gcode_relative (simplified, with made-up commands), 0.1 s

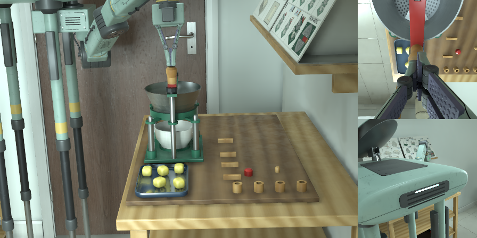R 520 -616 299, 2 -19 -98, 100 0 2, 0. Base. Camera 549 -2127 589, -1 96 -29, 100 0 -3

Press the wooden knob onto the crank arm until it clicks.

G91 G1 X-4.2 Y5.4 Z-0.8 A0.4 B-3.5 C0.5 S32.0
